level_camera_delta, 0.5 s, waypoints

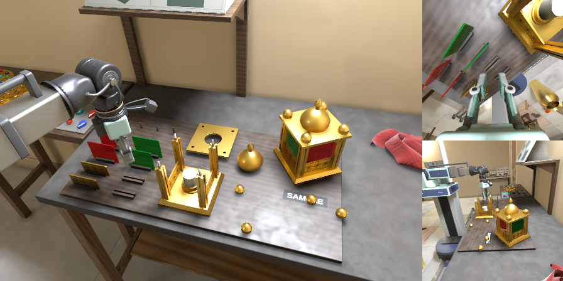R -252 541 558, 1 100 0, 48 -1 -88, 24. Camera 659, -4 67 74, 100 6 0

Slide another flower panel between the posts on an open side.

R393536532501587500500
